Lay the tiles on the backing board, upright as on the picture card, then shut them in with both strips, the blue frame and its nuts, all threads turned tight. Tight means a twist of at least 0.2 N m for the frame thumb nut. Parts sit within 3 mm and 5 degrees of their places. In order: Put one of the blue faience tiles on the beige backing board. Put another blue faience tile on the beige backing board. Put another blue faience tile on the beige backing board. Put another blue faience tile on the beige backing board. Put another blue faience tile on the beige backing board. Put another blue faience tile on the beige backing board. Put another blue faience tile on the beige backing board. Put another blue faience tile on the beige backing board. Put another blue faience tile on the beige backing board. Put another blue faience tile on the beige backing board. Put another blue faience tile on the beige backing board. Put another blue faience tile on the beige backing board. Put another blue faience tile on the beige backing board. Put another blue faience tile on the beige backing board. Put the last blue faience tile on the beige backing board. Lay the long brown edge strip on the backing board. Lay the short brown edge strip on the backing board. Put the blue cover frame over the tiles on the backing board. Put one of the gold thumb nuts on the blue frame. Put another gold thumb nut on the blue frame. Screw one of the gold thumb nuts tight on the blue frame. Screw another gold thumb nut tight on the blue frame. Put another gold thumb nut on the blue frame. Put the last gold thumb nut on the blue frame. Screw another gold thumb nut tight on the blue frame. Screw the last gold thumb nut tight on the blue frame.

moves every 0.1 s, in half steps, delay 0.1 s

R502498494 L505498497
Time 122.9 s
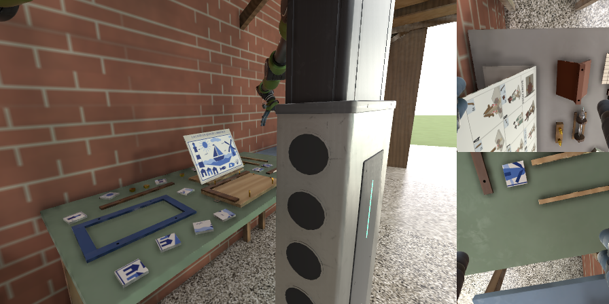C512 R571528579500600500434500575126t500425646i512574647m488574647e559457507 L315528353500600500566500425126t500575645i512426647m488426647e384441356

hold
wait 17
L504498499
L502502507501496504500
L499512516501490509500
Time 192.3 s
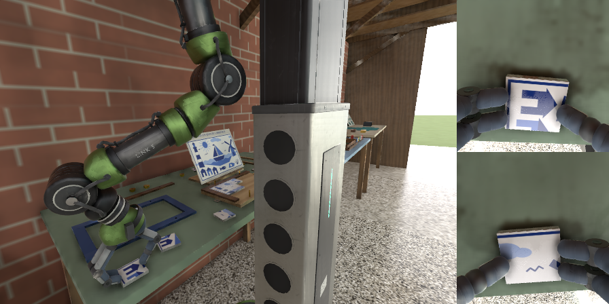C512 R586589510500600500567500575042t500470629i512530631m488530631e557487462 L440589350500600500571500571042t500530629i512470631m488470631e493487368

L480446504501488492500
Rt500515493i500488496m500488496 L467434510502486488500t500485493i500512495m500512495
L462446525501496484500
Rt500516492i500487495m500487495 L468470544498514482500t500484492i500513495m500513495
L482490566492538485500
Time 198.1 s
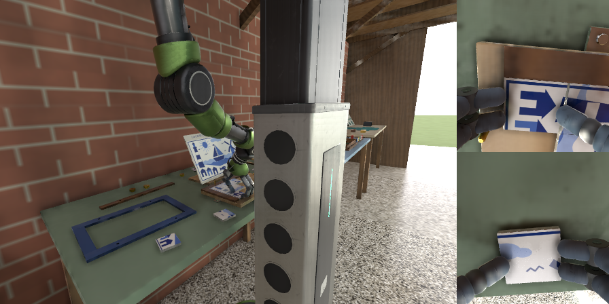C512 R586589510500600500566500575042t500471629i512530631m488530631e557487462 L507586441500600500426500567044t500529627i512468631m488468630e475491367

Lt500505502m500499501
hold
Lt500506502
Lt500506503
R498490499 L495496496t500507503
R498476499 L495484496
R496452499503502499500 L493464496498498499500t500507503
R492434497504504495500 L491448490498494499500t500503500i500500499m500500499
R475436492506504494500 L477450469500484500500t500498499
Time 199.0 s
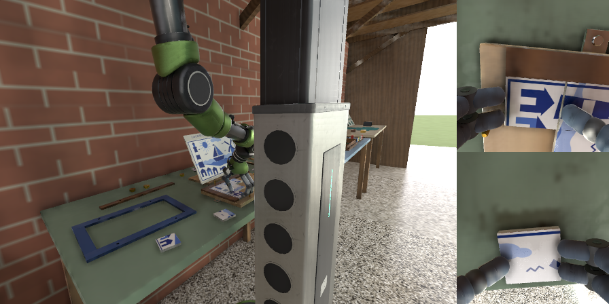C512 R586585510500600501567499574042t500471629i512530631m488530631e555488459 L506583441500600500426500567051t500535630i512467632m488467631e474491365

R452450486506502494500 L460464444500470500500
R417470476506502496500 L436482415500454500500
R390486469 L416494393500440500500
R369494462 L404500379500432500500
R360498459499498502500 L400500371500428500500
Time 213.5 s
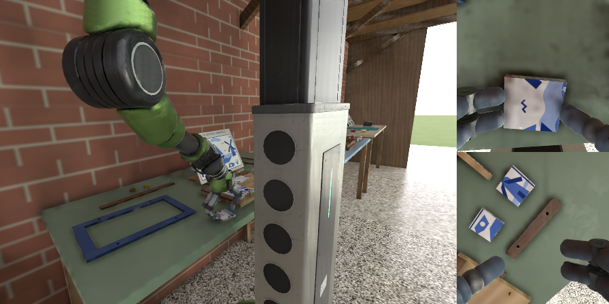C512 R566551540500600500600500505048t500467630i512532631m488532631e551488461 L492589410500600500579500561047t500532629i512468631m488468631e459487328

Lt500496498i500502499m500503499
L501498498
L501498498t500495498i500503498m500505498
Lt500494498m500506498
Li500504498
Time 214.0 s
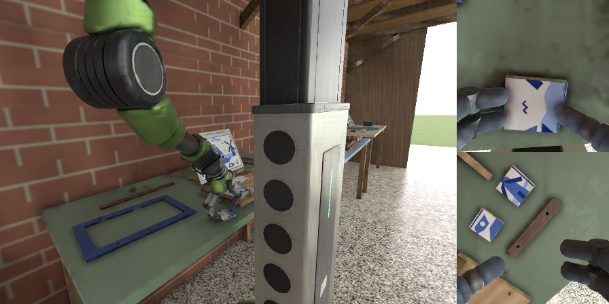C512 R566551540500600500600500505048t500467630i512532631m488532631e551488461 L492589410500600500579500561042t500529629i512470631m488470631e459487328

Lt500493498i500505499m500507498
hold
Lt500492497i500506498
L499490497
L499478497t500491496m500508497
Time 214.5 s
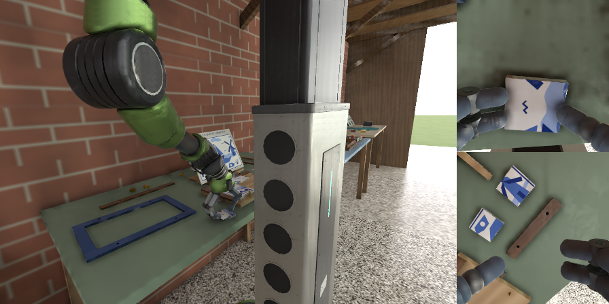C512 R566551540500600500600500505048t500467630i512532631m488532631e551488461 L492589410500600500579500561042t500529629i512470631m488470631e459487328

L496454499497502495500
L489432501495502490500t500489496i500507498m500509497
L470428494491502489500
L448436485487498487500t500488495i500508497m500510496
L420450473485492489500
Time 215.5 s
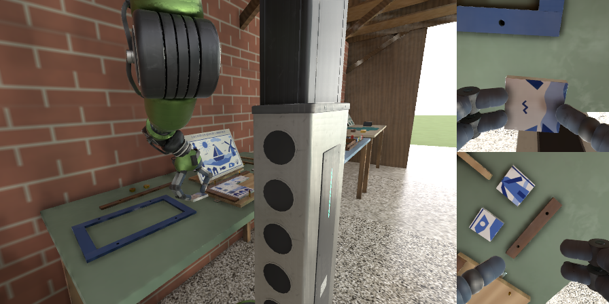C512 R566551539500600500600500505048t500467630i512532631m488532631e551488461 L468568401516598486574498567042t500529629i512470631m488470631e483485324

L362460440487482494500t500484493i500511496m500513495
L361460436491480497500
L365460431495478503500t500483492i500513495m500514494
L372458429501476511500
L390462431506476521500t500482491m500515494
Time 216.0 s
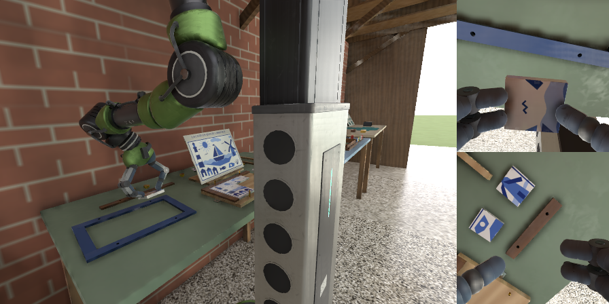C512 R566551540500600500600500505048t500467630i512532631m488532631e551488461 L437559388523596484562498578042t500529629i512470631m488470631e489488345

L411468438510478527500
L443476449513480530500t500481491i500514495m500516494
L474486464517484531500
L495494477514488526500t500480490i500515494m500517493
hold
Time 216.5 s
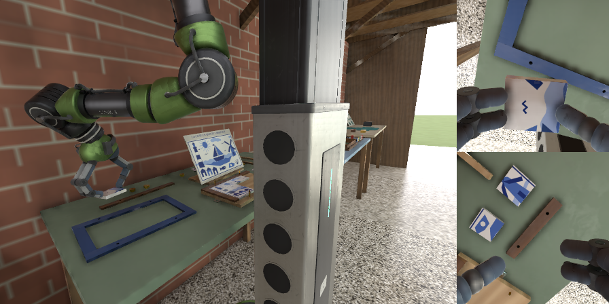C512 R566551540500600500600500505048t500467630i512532631m488532631e551488461 L419552376507600497548500588042t500529629i512470631m488470631e492488353

L499498496502498507500
hold
hold
hold
B501497500
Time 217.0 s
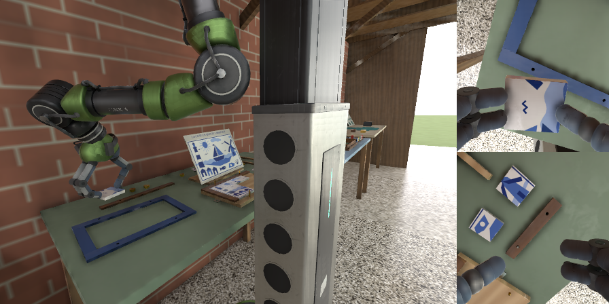C512 R566551540500600500600500505048t500467630i512532631m488532631e551488461 L419552375500600500545500589042t500529629i512470631m488470631e496487354

B504489500
B508479500
B511469500
B514460500
L504498508 B517452500
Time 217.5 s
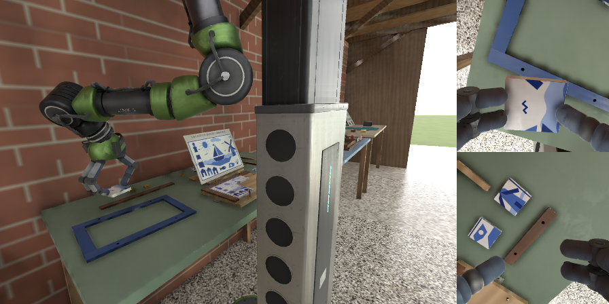C512 R569550546501600500600499505048t500467630i512532631m488532631e554488469 L422552382500600501545499589042t500529629i512470631m488470631e500487362

B519447500
B520444500
B520443500
B520444500
B519447500
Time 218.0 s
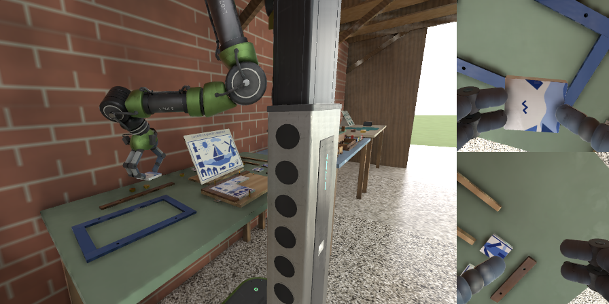C512 R583551580500600500600500505048t500467630i512532631m488532631e568488504 L435552415500600500545500589042t500529629i512470631m488470631e514487397

B517451500
B515458501
B512466501
B508475500
B505486499
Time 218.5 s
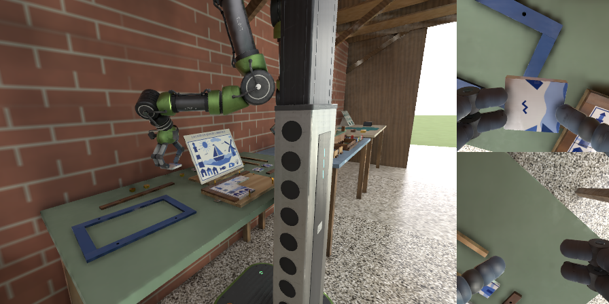C512 R592551602500600500600500506048t500467630i512532631m488532631e576488522 L444552437500600500545500589042t500529629i512470631m488470631e522487416

hold
hold
hold
hold
hold
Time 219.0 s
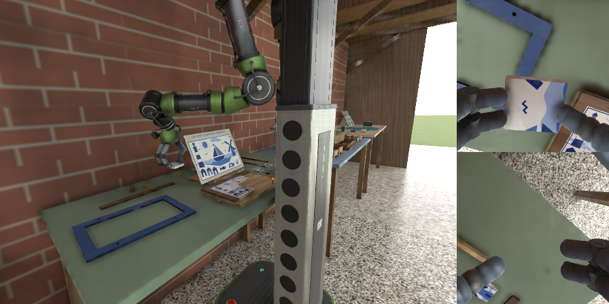C512 R593550604500600500600500505048t500467630i512532631m488532631e577488525 L445552439500600500545500589042t500529629i512470631m488470631e523487419

hold
hold
hold
hold
hold
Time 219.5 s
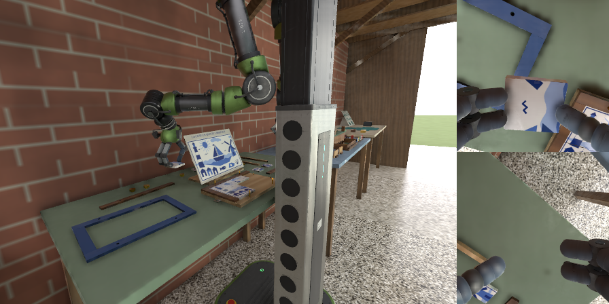C512 R593551605500600500600500505048t500467630i512532631m488532631e578488526 L446552440500600500545500589042t500529629i512470631m488470631e523487419

R499504497e500506500 L499506497e500506500
R501520498e500522500 L501520498e500522500
R501538498e500538500 L501538498e500538500
R501554498e500548500 L501554498e500548500
R501558498e501550503 L501560498e500550500
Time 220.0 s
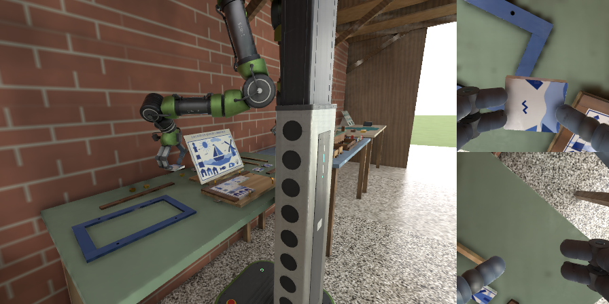C512 R593554604500600500600500505048t500467630i512532631m488532631e578491526 L446555440500600500545500589042t500529629i512470631m488470631e523490419

R501556498e501550503 L501558498e500550500
R501550498e500550500 L499552497e500550500
R501546498e500550500 L499548497e500550500
R501538498e500550500 L501540498e500550500
R499524497e499538497 L501524498e502538501
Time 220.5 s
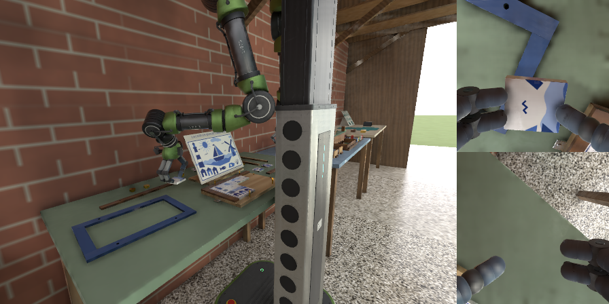C512 R593567604500600500600500505048t500467630i512532631m488532631e578503526 L446568440500600500545500589042t500529629i512470631m488470631e523502419

R499508497
hold
hold
hold
hold
R494500498500498500500
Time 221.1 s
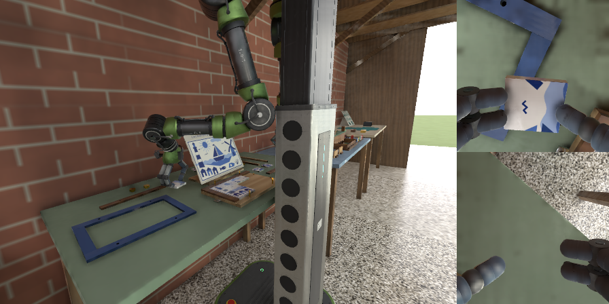C512 R593570604500600500600500505048t500467630i512532631m488532631e578508526 L446571440500600500545500589042t500529629i512470631m488470631e523507419

R484502497500496500500
R455504495500490500500
R425506491500486500500
R390508488500478500500
R368510485500472500500
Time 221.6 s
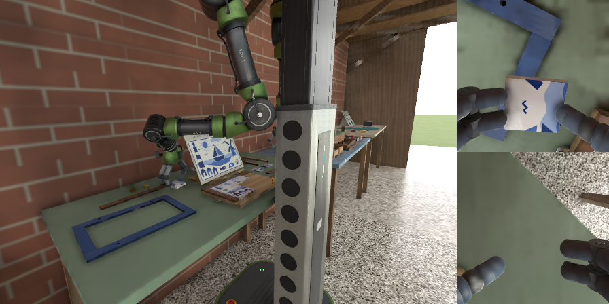C512 R586571604500600500599500511048t500467630i512532631m488532631e575508525 L446571440500600500545500589042t500529629i512470631m488470631e523507419

R354510482500470500500
R351510479499470502500
R352510477501470503500
R352508475501468503500
R351506473499468502500
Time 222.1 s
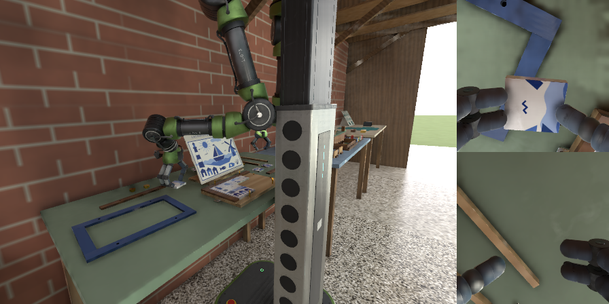C512 R553574601501600500594499533048t500467630i512532631m488532631e568510521 L445571440500600500545500589042t500529629i512470631m488470631e523507419

R352504471499470502500
R352504469499470502500
R353502467501472504500
R352500464501472504500
R355500461499472502500
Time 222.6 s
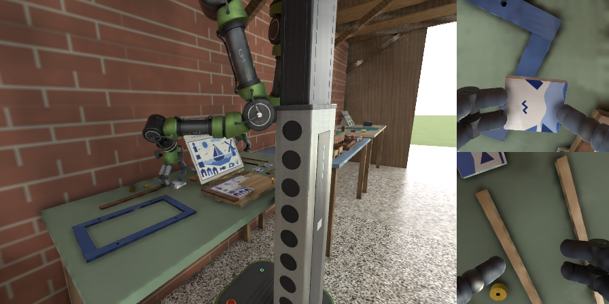C512 R519575594501600500583499555048t500467630i512532631m488532631e561509523 L445571440500600500545500589042t500529629i512470631m488470631e523507419

R357498460499474502500
R364500460499476502500
R385506465499480502500
R412514472501484503500
R447528482
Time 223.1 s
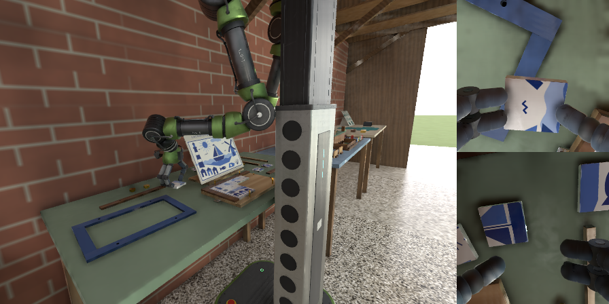C512 R487576586501600500571499571048t500467630i512532631m488532631e549505529 L445572440500600500545500589042t500529629i512470631m488470631e523507419

R474540489
R493538496
R500526500
R502514501
hold
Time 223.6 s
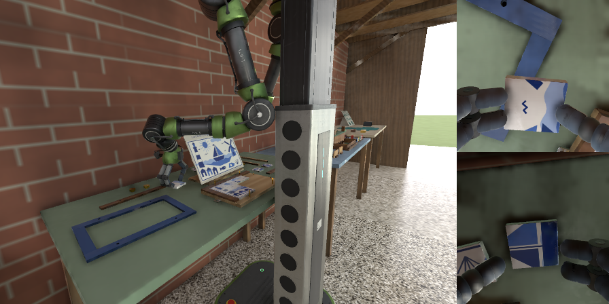C512 R480584584501600500568499573048t500467630i512532631m488532631e544503532 L446571440500600500545500589042t500529629i512470631m488470631e523507419

R501500498
hold
hold
R503502499
R503508499
R502518501
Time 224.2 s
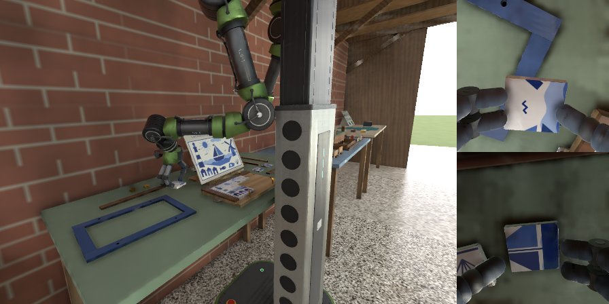C512 R480585583500600500568500573048t500467630i512532631m488532631e544503532 L445572440500600500545500589042t500529629i512470631m488470631e523507419

R502524501
R503522499
R501514498t500504499i500496499m500496499
R501506498t500505499i500495499m500495499
R501500498i500495500
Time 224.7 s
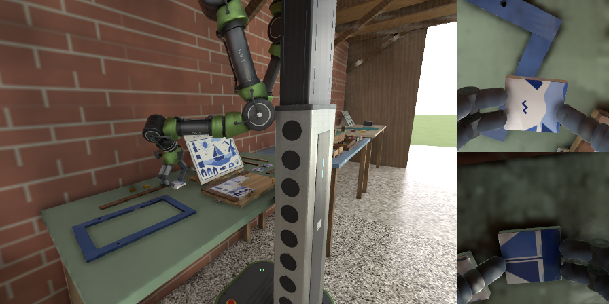C512 R480590584500600500568500573046t500468630i512531631m488531631e543502534 L445572440500600500545500589042t500529629i512470631m488470631e523507419

R503496499t500504498i500497499m500497499
Rt500504498
R501498498t500505498i500496499m500496499
Rt500506498m500495499
Ri500495498
Rt500507498i500494498m500494498
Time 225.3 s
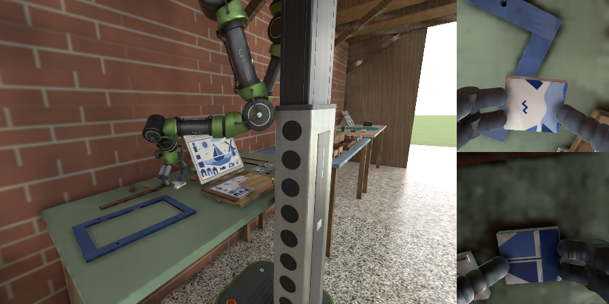C512 R480589584500600500568500573042t500470629i512530631m488530631e543502534 L445572440500600500545500589042t500529629i512470631m488470631e523507419

Rt500508498
hold
Rt500509497i500493498m500493498
Rt500510496m500492497
R502498501i500492497
Rt500511495m500491497
hold
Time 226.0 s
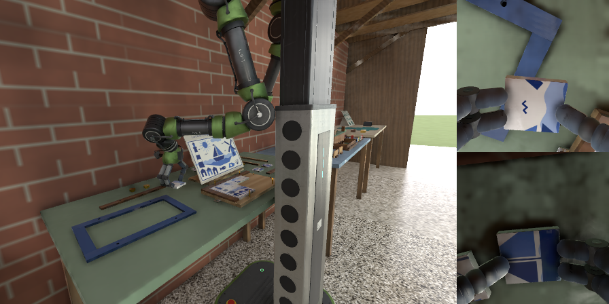C512 R480589584500600500568500573042t500470629i512529631m488529631e543502534 L445572440500600500545500589042t500529629i512470631m488470631e523507419

Rt500512495i500491497
hold
Rt500513494i500490496m500489496
R501492498
R503482499t500514493i500489496
R503462499
R503438499t500516493i500488496m500488496
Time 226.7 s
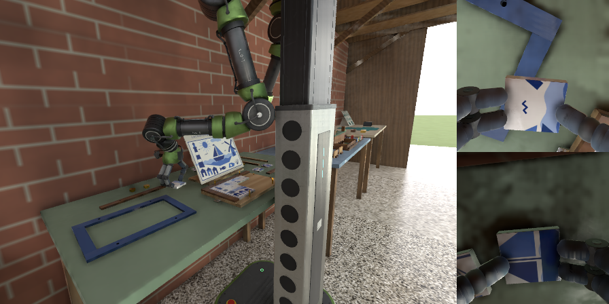C512 R480587584500600500568500573042t500470629i512530631m488530631e543503533 L445572440500600500545500589042t500529629i512470631m488470631e523507419

R504430501500496500500
R510442508504488501500t500517492i500487495m500487495
R523460525510474501500
R540476545518454502500
R553486569525436502500t500518491i500486494m500485494
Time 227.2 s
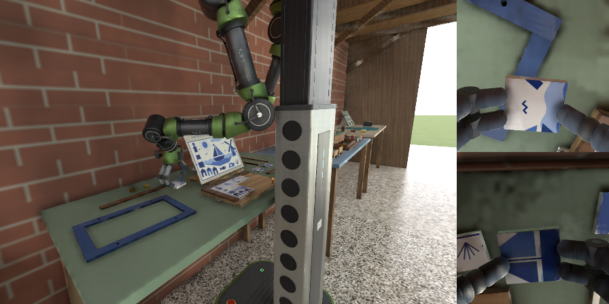C512 R484575588498600506556496583042t500470629i512530631m488530631e546504531 L445572440500600500545500589042t500529629i512470631m488470631e523507419

R561488588529420501500
R565490596528412499500
R566490592525408494500t500520490i500484494m500484494
R567492578523406489500
R570494555522404486500
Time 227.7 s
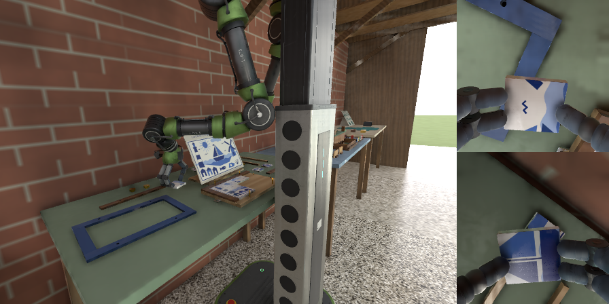C512 R497573607489597522499478597042t500470629i512530631m488530631e546502538 L445572440500600500545500589042t500529629i512470631m488470631e523507419

R575494528518404485500
R580496495517404482500
R584494463513404479500
R588494433510406476500
R590490410505410472500
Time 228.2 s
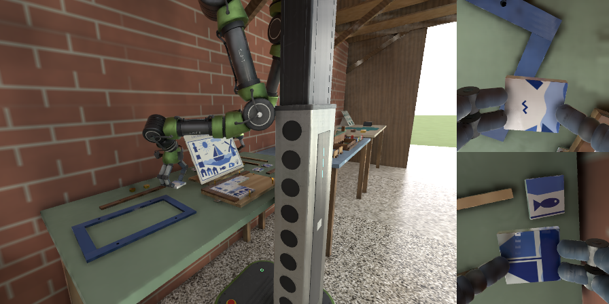C512 R514572609483596524429471565042t500470629i512530631m488530631e551504534 L446571440500600500545500589042t500529629i512470631m488470631e523507419

R588486390501418471500
R584484377497424472500
R577484368494432473500
R565486364492434474500
R552488359489436475500
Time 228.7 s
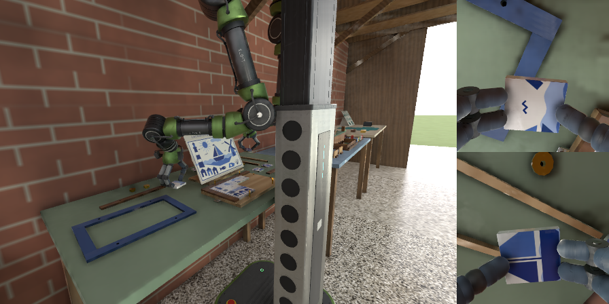C512 R533569583491599514401490510042t500470629i512530631m488530631e565511507 L446572440500600500545500589042t500529629i512470631m488470631e523507419

R538492357488432479500
R522494355489428483500
R503498355490420486500
R484502360491412490500
R472506366491406495500
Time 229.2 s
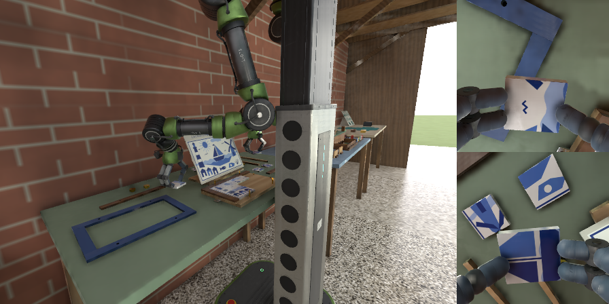C512 R539567550502600504411504454042t500470629i512530631m488530631e586508486 L445572440500600500545500589042t500529629i512470631m488470631e523507419

R465510372492402497500
R460514376492400499500
R457516378491400501500
R455518377489400502500
R456518373488402504500
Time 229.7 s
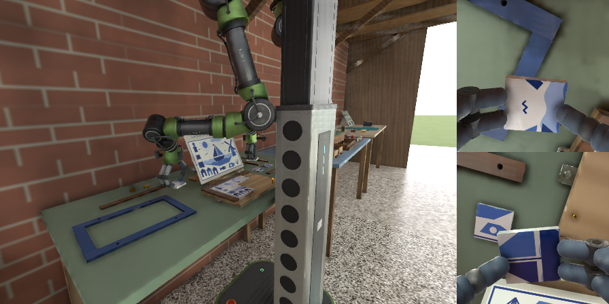C512 R530570521503600501470502405042t500470629i512530631m488530631e608502499 L446571440500600500545500589042t500529629i512470631m488470631e523507419

R456518367488402504500
R457516361490404503500
R458516357495408503500
R462514356497414503500
R468512369499426504500
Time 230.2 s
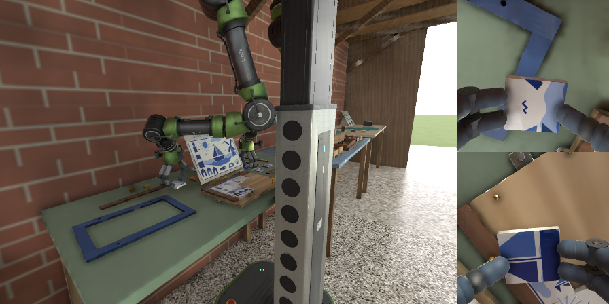C512 R521574490503600499545498411042t500470629i512530631m488530631e600504522 L446571440500600500545500589042t500529629i512470631m488470631e523507419

R478512391499442504500
R486520423499460504500
R492532455499478504500
R496534480
R498526493
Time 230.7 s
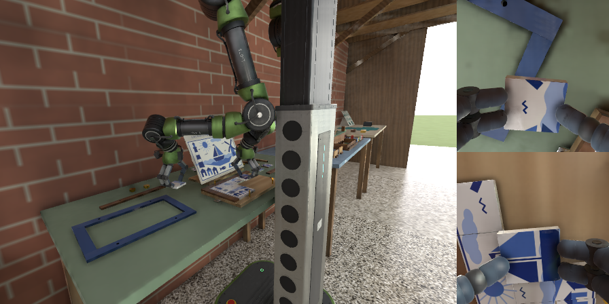C512 R517579471500600501574500433042t500470629i512530631m488530631e586507523 L446572440500600500545500589042t500529629i512470631m488470631e523507419

R501514498498500499500
hold
hold
hold
R498506499
R498514499
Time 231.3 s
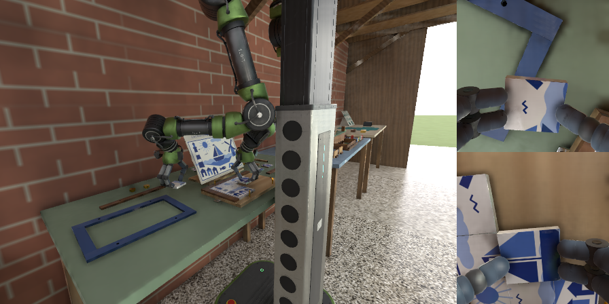C512 R517581471501600500574500433042t500470629i512530631m488530631e585508522 L446572440500600500545500589042t500529629i512470631m488470631e523507419

R496518499
R496518499
R494510498
R494504500
R494500500
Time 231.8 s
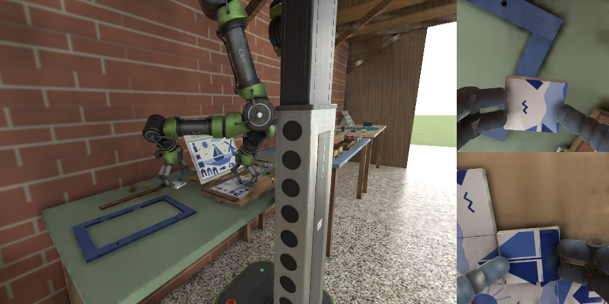C512 R516585471501600500574499433042t500470629i512530631m488530631e585508521 L446572440500600500545500589042t500529629i512470631m488470631e523507419

R492500499
R494502498
R496504499t500515494i500488496m500487495
Rt500505498i500495498m500495498 Lt500481491m500517492
Rt500499500i500501500m500501500
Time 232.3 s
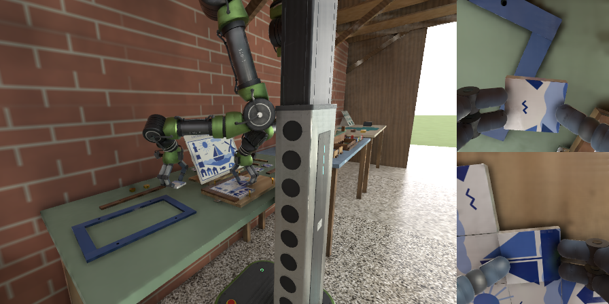C512 R515585471501600500574499433042t500471629i512530631m488530631e584508520 L446571440500600500545500589042t500529629i512470631m488470631e523507419

Rt500497500i500502500m500502500
Ri500502500m500502500
hold
Rt500496501
hold
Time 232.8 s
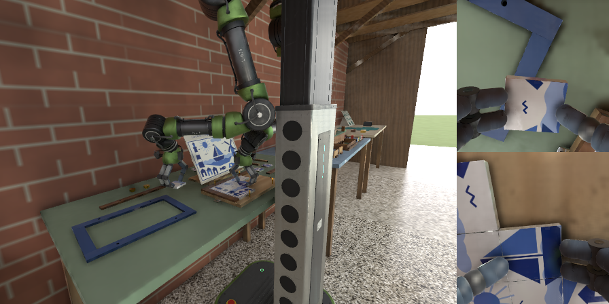C512 R514586471500600500574500433046t500469628i512532631m488532631e584508520 L446572440500600500545500589042t500529629i512470631m488470631e523507419

hold
R502494501t500497502 L496500507495504490500
R502484501 L493500515489508482500
R500464500 L502500526486516478500
R499448502t500500499 L522502535487526481500
R501450511500504500500t500501499i500500499 L550502545492540485500
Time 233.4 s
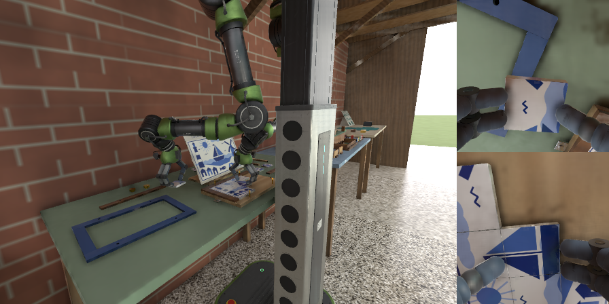C512 R514583471500600500574500433049t500466630i512532631m488532631e585508520 L445572442508599495550500587042t500529629i512470631m488470631e517508417

R504462527500508500500 L578504552496550488500
R508478558499514497500 L597504556503560492500
R512486591499522497500 L609504558508566496500
R516488620499532497500 L616502556511570498500
R519486635501540498500 L619502555513572498500
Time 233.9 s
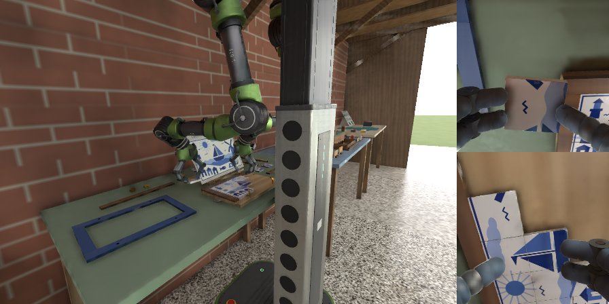C512 R515575480502600499568498427048t500467629i512532630m488532631e592506522 L462573454512598487580498560042t500529629i512470631m488470631e516508408

R525484644502546501500 L617504553514574496500
R529484645502550501500 L618506551516574497500
R533484644504552501500 L618504551516574497500
R535482645506554500500 L618504551516574497500
R538484644508556501500 L618504551515574499500
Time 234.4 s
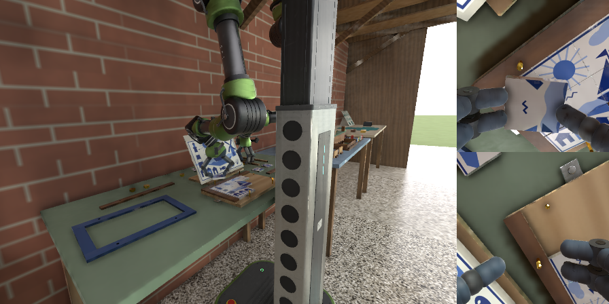C512 R521571513502600497538496408048t500467629i512532630m488532631e611501507 L489574466506599491600495505042t500529629i512470631m488470631e507507395

R537484646508558501500 L615506552513574498500
R535488647508558501500 L612506551511570498500
R532490648507556498500 L604508548509564499500
R527492651507552498500 L586516540508554501500
R521494651504550499500 L568524529506542500500
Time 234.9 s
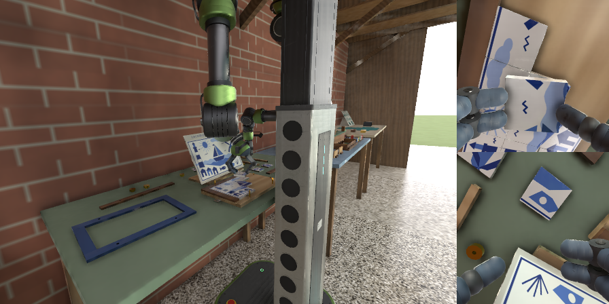C512 R529568546501600500494500400048t500467629i512532630m488532631e600503482 L515575477501600497587498450042t500529629i512470631m488470631e492510403

R504498651502546501500 L544528519504526499500
R486504647502544501500 L524528510502514501500
R459510640500540500500 L509520503
R434514632499538502500 L504512499
R413518620499536502500
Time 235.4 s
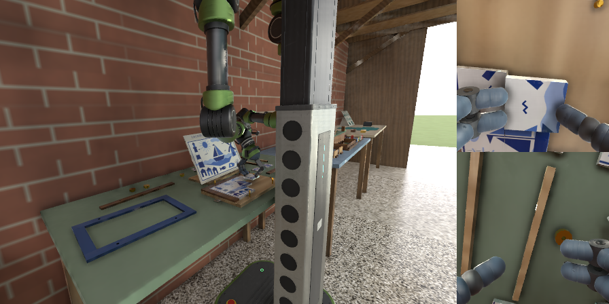C512 R527569583500600499456500410048t500467629i512532630m488532631e569511501 L525581482499600500574500433042t500529629i512470631m488470631e491511411

R400520608500534500500 L500502500
R392520594501532498500
R391520584501532498500
R406522565503526499500
R427524547503520499500
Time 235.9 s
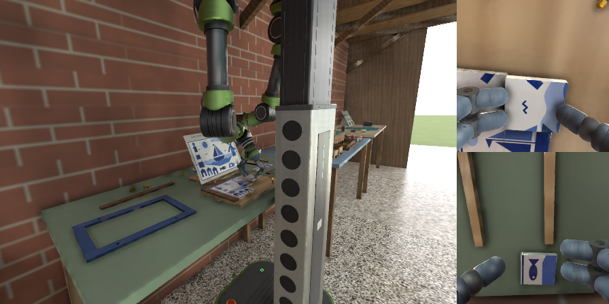C512 R506574605500600498436499423048t500467629i512532630m488532631e549506526 L525582482500600500574500433042t500529629i512470631m488470631e491511411

R456536525502512501500
R480542510
R496540501502502501500
R501526498
R500512500
